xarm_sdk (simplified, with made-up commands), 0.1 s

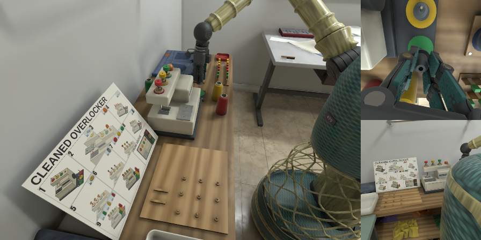R 691 -352 104, -1 0 -100, -41 -91 0, 20. Base. Camera 750 582 617, 4 -75 -66, -100 -5 0
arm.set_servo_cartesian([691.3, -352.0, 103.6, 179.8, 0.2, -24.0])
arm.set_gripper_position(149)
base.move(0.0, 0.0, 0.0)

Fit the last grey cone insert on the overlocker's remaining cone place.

arm.set_servo_cartesian([690.8, -352.0, 91.1, 179.8, 0.2, -24.0])
arm.set_gripper_position(129)
